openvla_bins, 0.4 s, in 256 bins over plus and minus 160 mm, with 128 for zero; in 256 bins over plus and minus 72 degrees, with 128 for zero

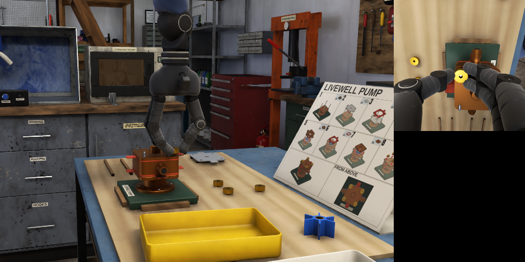R -49 31 1018, -1 99 16, -96 3 -27, 13, tips 0 -19 176, 15 16 178, -15 18 177. Base. Camera 331, 1 -99 -16

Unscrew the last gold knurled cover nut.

127 128 129 129 55 116 0 128 128 128 128 128 128 128 128 128 128 128 128
